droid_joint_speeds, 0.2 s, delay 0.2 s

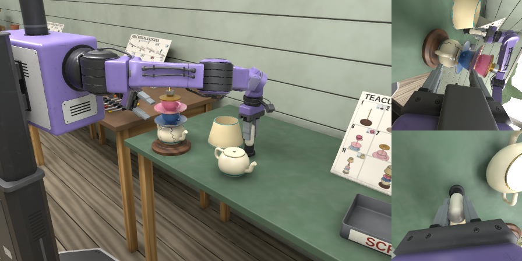R joints 88 57 76 71 -60 -89 -41, 574 -426 87, 0 0 -100, -99 16 0, 31. L joints 67 48 87 112 118 24 -158, 439 -33 140, 8 -91 -40, 3 -40 92, 66. Torso joints 697. Base. Camera -458 -942 594, 74 55 -40, 60 -80 0

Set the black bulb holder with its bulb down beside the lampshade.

[0.05, 0.02, 0.00, 0.02, 0.03, -0.06, 0.03, 0.53, 0.00, 0.00, 0.00, 0.00, 0.00, 0.00, 0.00, 0.30, 0.000, 0.000, 0.000, 0.00]
